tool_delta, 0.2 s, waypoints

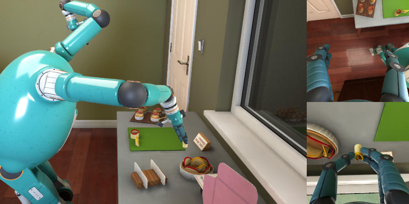R 164 545 1195, 43 90 8, -17 0 99, 13, tips 0 -15 145, 12 14 147, -12 15 147. L -410 218 1753, 37 93 -1, -4 0 -100, 126, tips 0 75 145, 12 -74 147, -12 -74 147. Base. Camera 634, 1 30 95, 100 -5 0

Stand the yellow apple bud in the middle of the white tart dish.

R483400492498500496487t500503499i500498500m500498499 L500500500500500500500 B500500500
